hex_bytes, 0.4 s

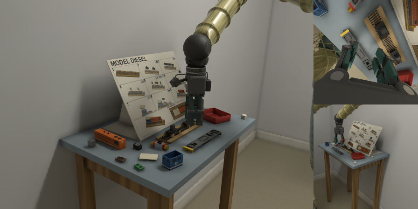R 129 307 844, 1 100 0, 0 0 100, 51. Camera 395, 0 30 95, 100 -1 0

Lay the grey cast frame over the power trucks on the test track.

7357C383C7F780020E8B5
